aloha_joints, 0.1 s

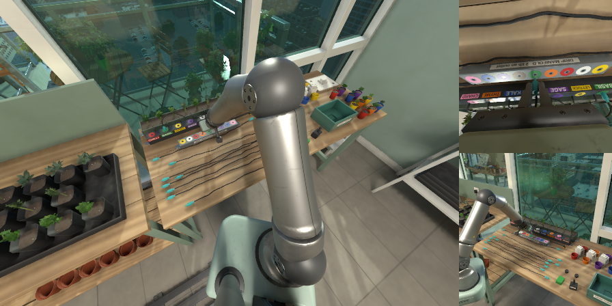R joints -33 35 5 107 -24 4 21, 537 384 71, 45 36 -82, -63 78 0, 13. Torso joints 469. Base. Head 11 56. Camera 3 164 669, 55 11 -83, 20 -98 0
[-0.583, 0.603, 0.088, 1.870, -0.425, 0.062, 0.373, 0.12, 0.469, 0.000, 0.000, 0.000, 0.200, 0.977]

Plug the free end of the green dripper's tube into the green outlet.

[-0.600, 0.607, 0.067, 1.872, -0.424, 0.049, 0.378, 0.00, 0.469, 0.000, 0.000, 0.000, 0.203, 0.976]
